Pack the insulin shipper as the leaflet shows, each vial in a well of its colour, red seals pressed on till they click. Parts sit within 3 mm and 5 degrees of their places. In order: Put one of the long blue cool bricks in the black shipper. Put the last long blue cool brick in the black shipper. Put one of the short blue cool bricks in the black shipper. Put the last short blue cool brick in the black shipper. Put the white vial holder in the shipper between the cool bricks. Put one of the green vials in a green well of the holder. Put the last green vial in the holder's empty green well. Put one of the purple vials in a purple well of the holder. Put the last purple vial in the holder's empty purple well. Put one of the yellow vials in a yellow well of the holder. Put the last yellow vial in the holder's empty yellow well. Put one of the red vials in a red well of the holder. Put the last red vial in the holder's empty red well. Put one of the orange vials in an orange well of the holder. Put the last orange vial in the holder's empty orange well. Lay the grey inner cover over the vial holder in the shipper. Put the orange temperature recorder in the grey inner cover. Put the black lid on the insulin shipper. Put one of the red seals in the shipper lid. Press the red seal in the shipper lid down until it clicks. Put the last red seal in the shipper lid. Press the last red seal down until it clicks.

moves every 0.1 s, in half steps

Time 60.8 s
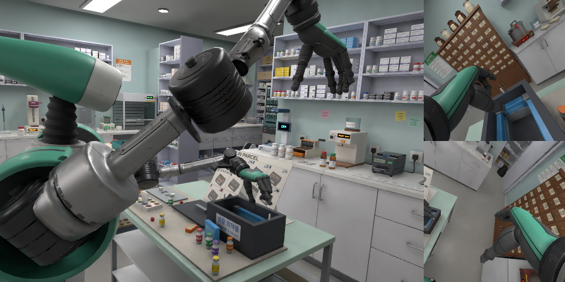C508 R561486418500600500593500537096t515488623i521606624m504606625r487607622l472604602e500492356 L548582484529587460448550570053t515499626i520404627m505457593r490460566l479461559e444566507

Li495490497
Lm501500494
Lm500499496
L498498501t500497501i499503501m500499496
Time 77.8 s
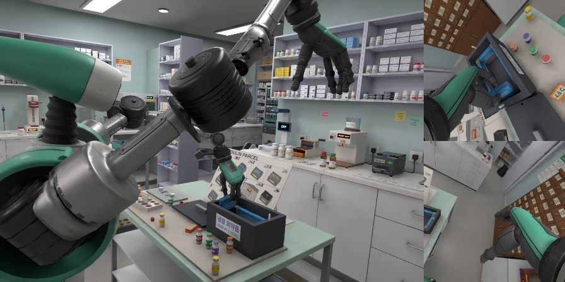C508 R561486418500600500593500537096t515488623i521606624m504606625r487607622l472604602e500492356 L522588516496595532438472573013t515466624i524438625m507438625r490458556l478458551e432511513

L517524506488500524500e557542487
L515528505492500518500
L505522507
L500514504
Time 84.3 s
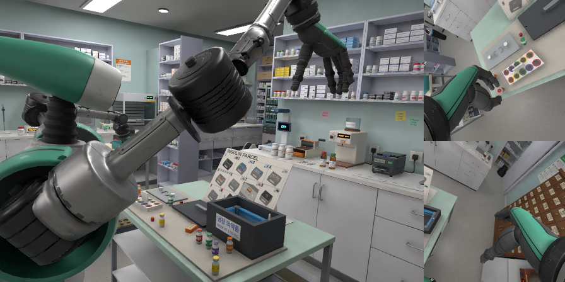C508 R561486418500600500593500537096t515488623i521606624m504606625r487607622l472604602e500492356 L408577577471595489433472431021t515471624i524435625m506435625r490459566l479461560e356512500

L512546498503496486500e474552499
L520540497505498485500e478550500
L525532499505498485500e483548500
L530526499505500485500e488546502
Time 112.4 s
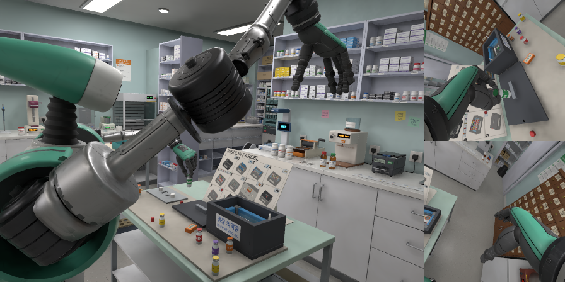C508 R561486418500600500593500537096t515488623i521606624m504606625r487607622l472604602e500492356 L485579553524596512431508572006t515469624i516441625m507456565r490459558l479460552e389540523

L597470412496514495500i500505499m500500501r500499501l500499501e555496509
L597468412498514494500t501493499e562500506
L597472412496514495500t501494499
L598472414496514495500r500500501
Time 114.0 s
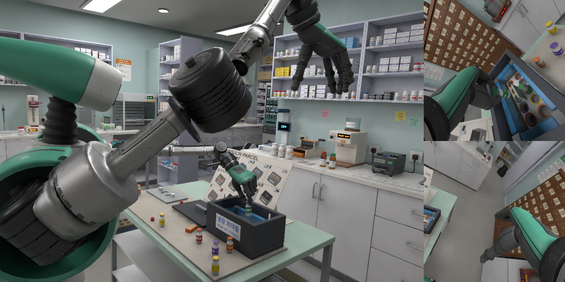C508 R561486418500600500593500537096t515488623i521606624m504606625r487607622l472604602e500492356 L539589504533594497453519586006t515469624i516440626m507455564r490457557l478458551e432548518

L500502500l500501502
L498514501499500498500m500501502
L496528501497500497500
L497536503494500496500
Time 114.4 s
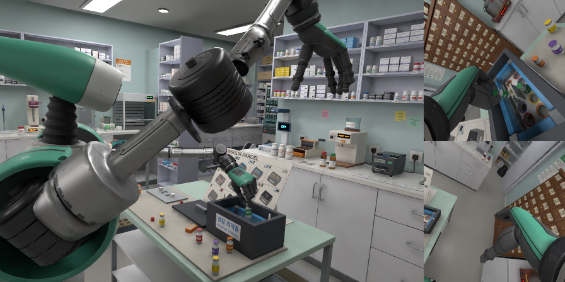C508 R561486418500600500593500537096t515488623i521606624m504606625r487607622l472604602e500492356 L539592504534594496453521586005t515469624i515440626m507456566r490458559l478459553e432550518

L497536503494500496500
L496536501496500495500
L496534501496500495500
L496522501
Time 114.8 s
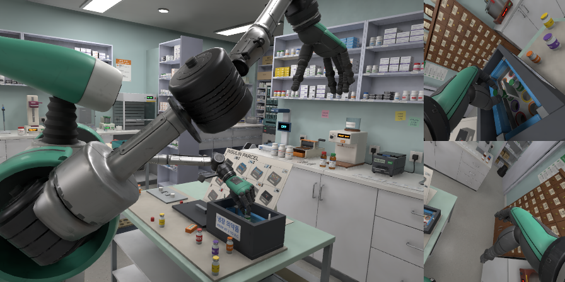C508 R561486418500600500593500537096t515488623i521606624m504606625r487607622l472604602e500492356 L539600505537593493454525585005t515469624i515440626m507456566r490458559l478459553e430554518

L497510503
L498504505
L497502503
L501502497508500505500
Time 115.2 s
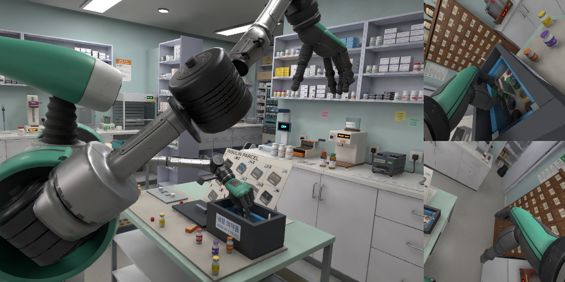C508 R561486418500600500593500537096t515488623i521606624m504606625r487607622l472604602e500492356 L538601506537592492454526585005t515469624i515440626m507456566r490458559l478459553e430555518

L505506492517500511500
L511512483523500517500e529474493
L512516481524500519500
L508508488518500513500t501494498i501506498r500500501
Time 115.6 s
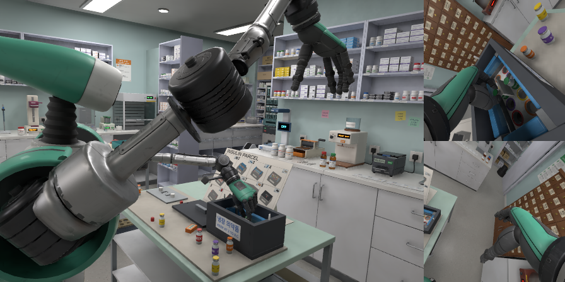C508 R561486418500600500593500537096t515488623i521606624m504606625r487607622l472604602e500492356 L540604504527596507452507587005t515469624i515440626m507456566r490458559l478459553e435551517

Lt501495498
Lt501495499
L498500501
Lt500496499i500504499
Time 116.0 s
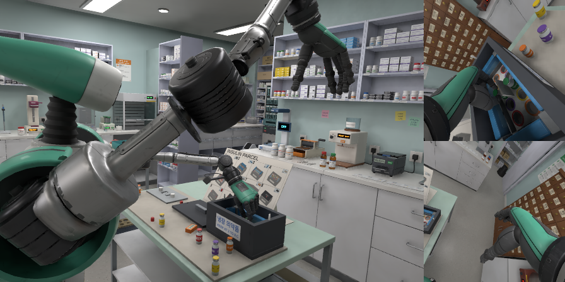C508 R561486418500600500593500537096t515488623i521606624m504606625r487607622l472604602e500492356 L540605503525596510452504588006t515469624i516441625m507456566r490458559l478459553e437550516

Lt500498500i500501500
Lt500500499i500499500
Lt500501500i500499500
Lt500502500i500498500
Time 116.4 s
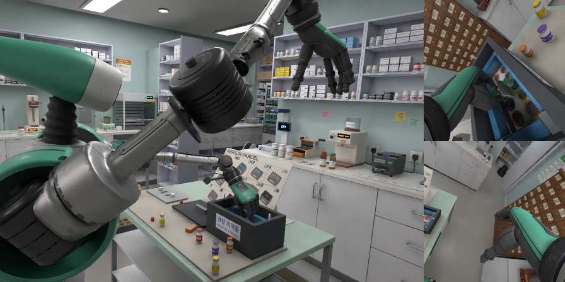C508 R561486418500600500593500537096t515488623i521606624m504606625r487607622l472604602e500492356 L540605503525596510452504588007t515470624i516439626m507456566r490458559l478459553e437550516

Lt500503500i500498500
Li500498500
Li499496500m500500502r500501502l500500501
Lt500499500m500501503r500502503l501501504
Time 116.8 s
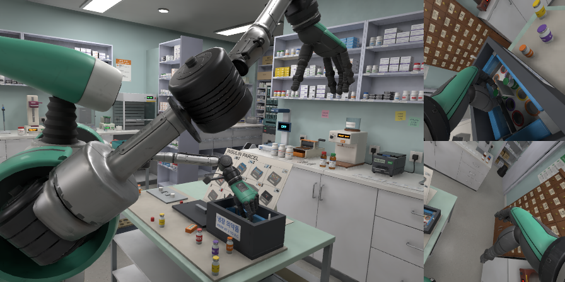C508 R561486418500600500593500537096t515488623i521606624m504606625r487607622l472604602e500492356 L540605503525596510452504588011t515473624i515436626m507456567r490458560l478459554e437550516

Lt500499500m500502504r500502503
Lm499501504r500501503l501501504
hold
Lm500500502r500500502l500500502
Lm500499502r500500502l500500501
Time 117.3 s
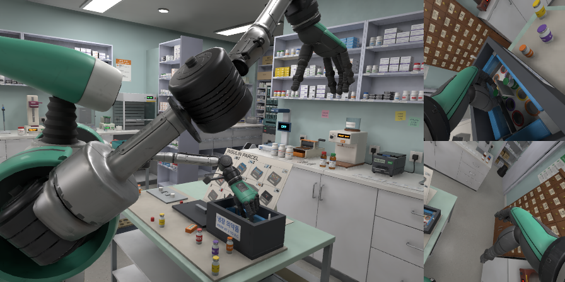C508 R561486418500600500593500537096t515488623i521606624m504606625r487607622l472604602e500492356 L540605503525596510452504588011t515472624i515434626m506458573r490460565l479461559e436550516

hold
L500496500r500499501
L500478500m500499501
L497454497
L482424481499498503500
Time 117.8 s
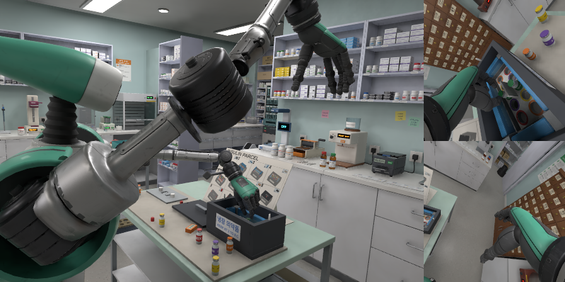C508 R561486418500600500593500537096t515488623i521606624m504606625r487607622l472604602e500492356 L539598503525596510452504588012t515472624i515434626m506457574r490460566l479461559e436549517

L464408460496496506500
L443422434495494508500e453464522
L425450415494492513500e448470522
L414476404492490514500e445482519
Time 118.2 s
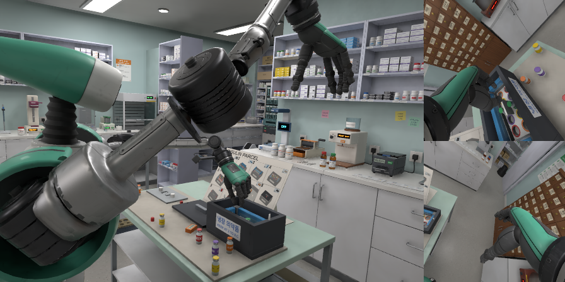C508 R561486418500600500593500537096t515488623i521606624m504606625r487607622l472604602e500492356 L526583487518598507447503585012t515472624i515434626m506457574r490460566l479461559e427541521

L414500404490490514500e450492515
L422534414490490512500
L437566430491492510500
L462574457494496507500
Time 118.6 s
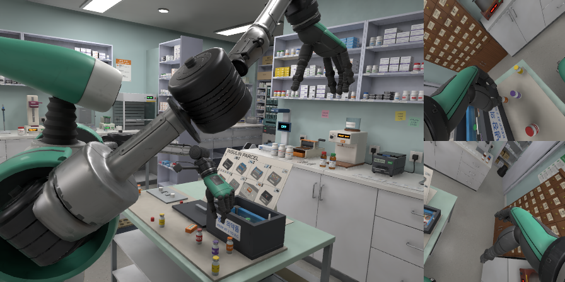C508 R561486418500600500593500537096t515488623i521606624m504606625r487607622l472604602e500492356 L510592470510600502441504581012t515472624i515434626m506457574r490460566l479461559e417542524

L485564482
L494538496
hold
L500500500
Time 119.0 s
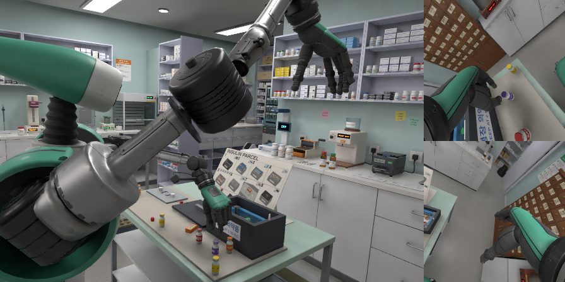C508 R561486418500600500593500537096t515488623i521606624m504606625r487607622l472604602e500492356 L509599469509600502441504581012t515472624i515434626m506457574r490460566l479461559e417545523

hold
L500504500t500503500i500498499
L501526502
L501550502i500498500
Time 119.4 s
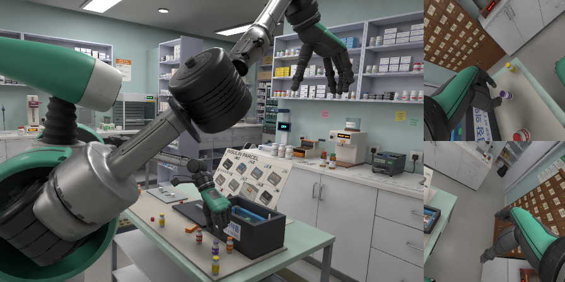C508 R561486418500600500593500537096t515488623i521606624m504606625r487607622l472604602e500492356 L509603469509600502441504581015t515474624i515432625m506456574r490460566l479461559e417546523

L500550500
L500534500
L500516500e502498499
hold
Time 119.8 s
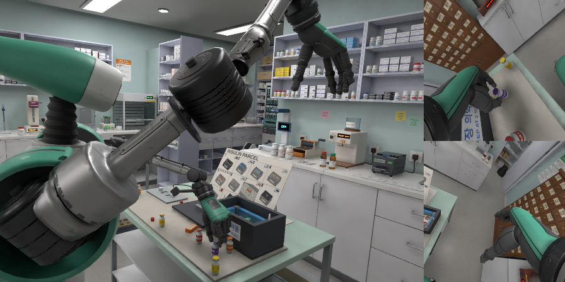C508 R561486418500600500593500537096t515488623i521606624m504606625r487607622l472604602e500492356 L509610469509600502441504581016t515475624i515431626m506456574r490460566l479461559e417548523

hold
hold
L500498500t500497500i500504500
Lt500495500i500506500
L500496500i500506500
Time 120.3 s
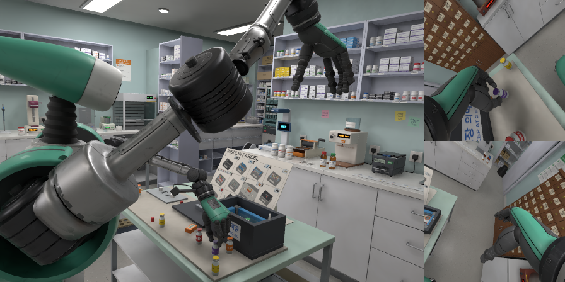C508 R561486418500600500593500537096t515488623i521606624m504606625r487607622l472604602e500492356 L509610469509600502441504581012t515473624i515434626m506456574r490460566l479461559e417547523

Lt500496500i501506500
L499496498t500497500i501506500
L500496500t500497500i501506500
L500496500t500497499i500504498
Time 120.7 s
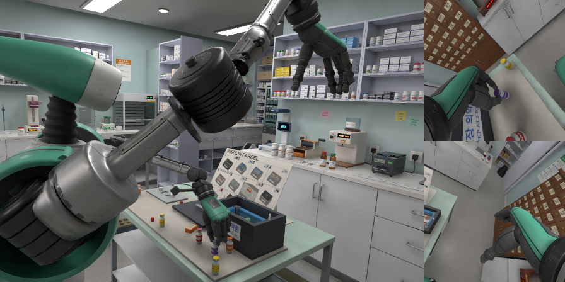C508 R561486418500600500593500537096t515488623i521606624m504606625r487607622l472604602e500492356 L509609469509600502441504581007t515470625i516439626m506456574r490460566l479461559e417547523

L500494500t501492498i501508497m500500498r500500498l500500498
L500486500t502488497i502511496m500500497r500500497
L500472500i502510497m500500497l501500497
L499442498t501488497i501511497m500500497r500500497
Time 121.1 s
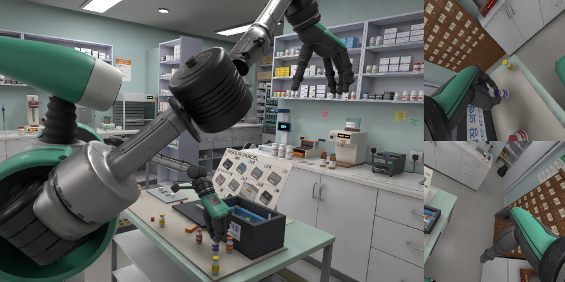C508 R561486418500600500593500537096t515488623i521606624m504606625r487607622l472604602e500492356 L509607469509600502441504581006t515470624i516441625m507456572r490460564l479460557e417546523

L503412501500498500500m500500497r500500497l501499498
L512394510503492501500m500500497l500500498
L527394520504484500500i502511496m500500497r499500497l500500498e515462499
L549408533508474499500
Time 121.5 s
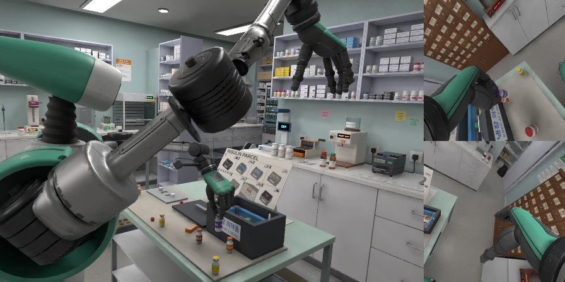C508 R561486418500600500593500537096t515488623i521606624m504606625r487607622l472604602e500492356 L512585471509600504436503577006t515469624i516441626m507456568r490460560l479460554e418540523

L569428546512464498500m500500497r500499497l500499498
L583456556515454499500
L587482561515452501500m500500497r500499498l500499498
L576524553513460501500e552492480
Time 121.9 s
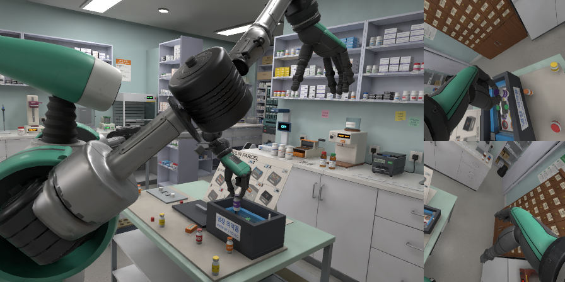C508 R561486418500600500593500537096t515488623i521606624m504606625r487607622l472604602e500492355 L529574483506599516416496554006t515469624i516441625m507456565r490459558l479459552e429535520

L558560540511468500500e541506484
L532568522506482498500t502488497m500499499r500499499l500499499e522514491
L512558508504494499500
L501530502
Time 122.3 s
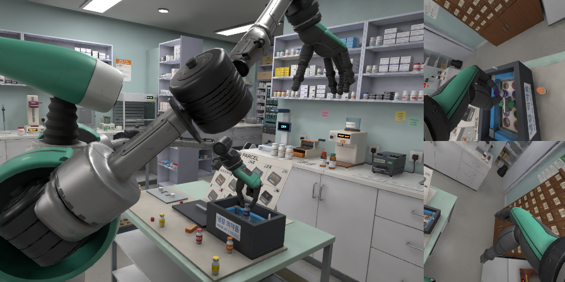C508 R561486418500600500593500537096t515488623i521606624m504606625r487607622l472604602e500492356 L537585489502598521409493540006t515469624i516441625m507455563r490458557l478458551e435537518

L497514499
hold
hold
hold
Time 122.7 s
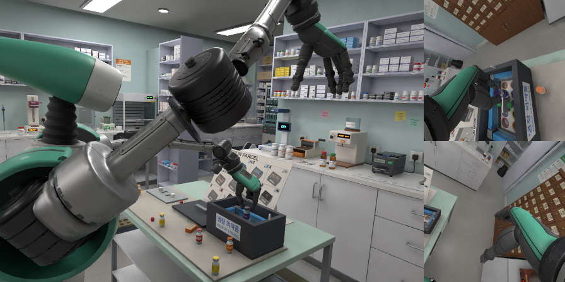C508 R561486418500600500593500537096t515488623i521606624m504606625r487607622l472604602e500492356 L537588489503598522409493540006t515469624i516441625m507455563r490458556l478458551e435537518

hold
L499514498503498503500
L500530496508498505500
L504538494511498507500
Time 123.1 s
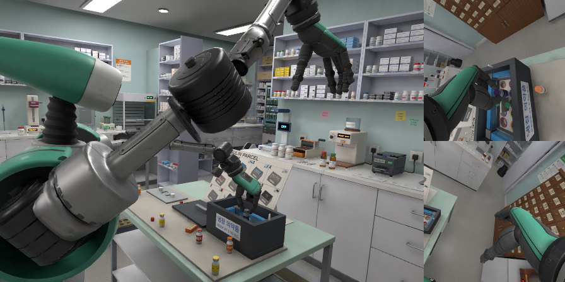C508 R561486418500600500593500537096t515488623i521606624m504606625r487607622l472604602e500492356 L537591489500597525408490539006t515469624i516441625m507455563r490458556l478458551e436538517

L504538494512498508500
L502538495510498509500
L502534495509500507500
L502522495506500504500
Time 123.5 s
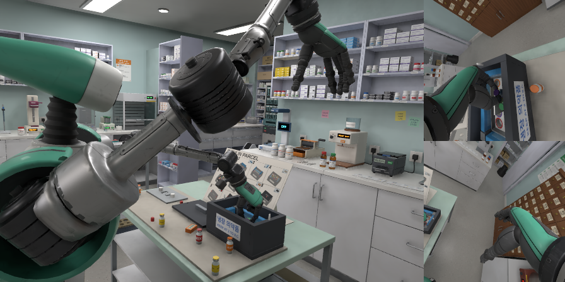C508 R561486418500600500593500537096t515488623i521606624m504606625r487607622l472604602e500492356 L537600488494595532409482537006t515469624i516441625m507455563r490458556l478458551e441540515

L500510496t502488496i501510497r499499499
L500504494
L502502493499500498500
L499502503490500497500
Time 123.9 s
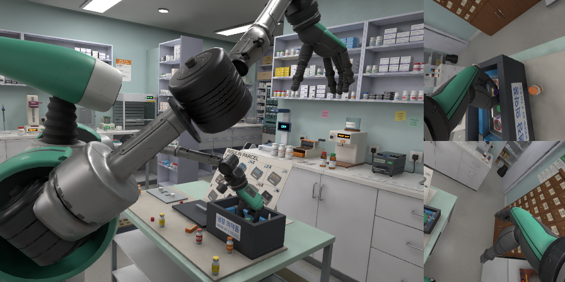C508 R561486418500600500593500537096t515488623i521606624m504606625r487607622l472604602e500492356 L538601487494594533409481537006t516469624i516440626m507455563r490457556l478458551e442540514

L496504512481500496500
L495508521472500494500
L493508522469500491500
L495506515480500493500
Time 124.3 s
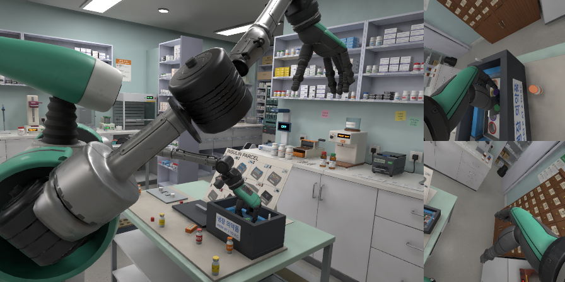C508 R561486418500600500593500537096t515488623i521606624m504606625r487607622l472604602e500492356 L537603490498599515408493539006t516469624i516440626m507455563r490457556l478458551e436544517

L500502506493500498500
L502498499
hold
hold
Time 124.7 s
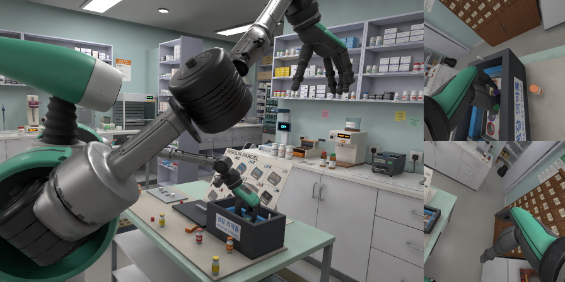C508 R561486418500600500593500537096t515488623i521606624m504606625r487607622l472604602e500492356 L537603490499599512408494539006t516469624i516440626m507455563r490457556l478458551e435545518

hold
Lt501494499i501506499
Lt501500500i500501500
Lt500501500i500499500
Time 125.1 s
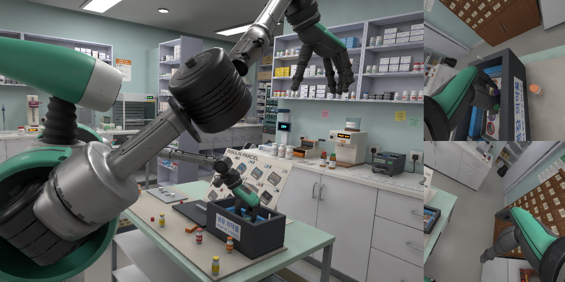C508 R561486418500600500593500537096t515488623i521606624m504606625r487607622l472604602e500492356 L537603490499599512408494539007t516469624i515439626m507455563r490457556l478458551e435545518

Lt500502500i500499500
Lt500502500i500498500
Lt500502500i500497500
hold
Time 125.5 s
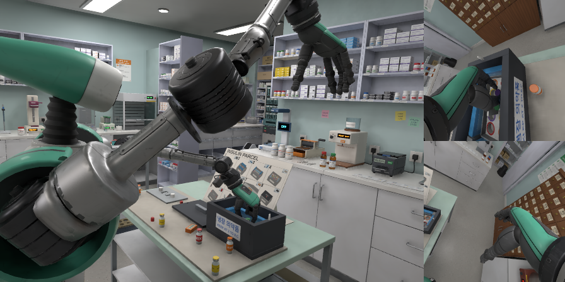C508 R561486418500600500593500537096t515488623i521606624m504606625r487607622l472604602e500492356 L537603490499599512408494539010t516472624i515437626m507455563r490457556l478458551e435545518

Li499496499m500500503r500501502l500500502
Lt499500500i499498499m500501506r500502506l501502505
Lm500501504r500501504l501503505
Lm499501506r500501507l500501504
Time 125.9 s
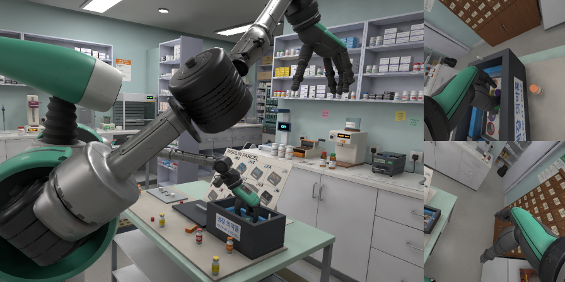C508 R561486418500600500593500537096t515488623i521606624m504606625r487607622l472604602e500492356 L537603490499599512408494539012t515472624i515434625m507456568r490459560l479460555e435545518

Lm499500505l500500503
Lm500500505r500501505
Lr500500502
Li500501500m500500502l500500501
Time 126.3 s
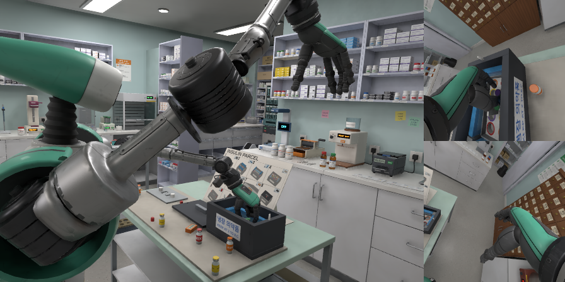C508 R561486418500600500593500537096t515488623i521606624m504606625r487607622l472604602e500492356 L537603490499599512408494539012t515472624i515434625m506457573r490460566l478460558e435545518

hold
hold
Ll501501501
hold
hold
Lt500501500i500499500
hold
Li500499500
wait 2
L500478500e498486501
L496452501e497476503
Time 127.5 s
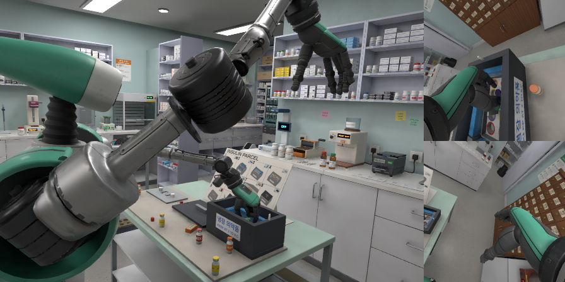C508 R561486418500600500593500537096t515488623i521606624m504606625r487607622l472604602e500492356 L537602490499599512408494539013t515473624i515433625m506456574r490460566l479461559e435544518

L487420511e482468509
L469404525502498499500
L440414551503496497500
L413448574503494497500
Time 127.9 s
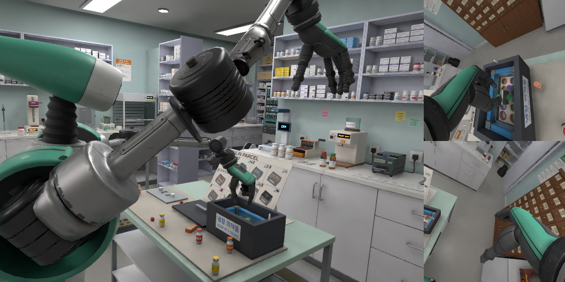C508 R561486417500600500593500537096t515488623i521606624m504606625r487607622l472604602e500492356 L530584496500599513408495538013t515473624i515433625m506456574r490460566l479461559e427537521

L400478587503494497500
L397498590504496499500
L396510591504496499500
L397514590506494498500
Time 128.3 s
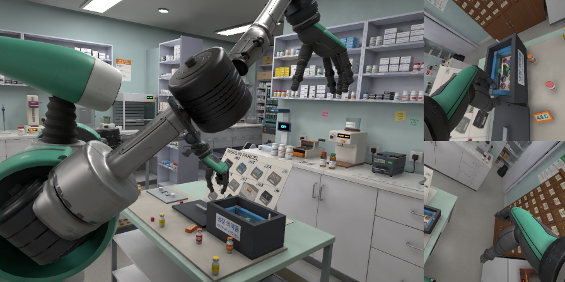C508 R561486418500600500593500537096t515488623i521606624m504606625r487607622l472604602e500492356 L508582515503599516406497534013t515473624i515433625m506456574r490460566l479461559e402538525

L397516588506494498500
L397516588504494499500
L397514590504494499500
L397514590504494499500e415504473
